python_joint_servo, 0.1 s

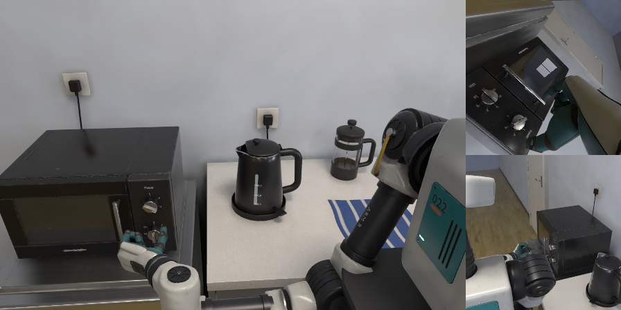R joints 18 -10 74 -91 -56 -15, 545 -312 1044, 0 -100 0, 98 0 -18, 53, tips 15 0 124, 15 93 126, 6 44 74, -10 40 66, -22 39 60. Torso joints 443. Camera 372 335 1595, -6 -88 -47, -100 7 0
arm.servo_j([0.320, -0.168, 1.285, -1.582, -0.984, -0.259])
arm.gripper.move(0.053)
arm.move_thumb(0.015, 0.000, 0.124)
arm.move_index(0.015, 0.093, 0.126)
arm.move_middle(0.006, 0.044, 0.074)
arm.move_ring(-0.010, 0.040, 0.066)
arm.move_little(-0.022, 0.039, 0.060)
torso.move(0.443)

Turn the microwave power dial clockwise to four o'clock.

finish()
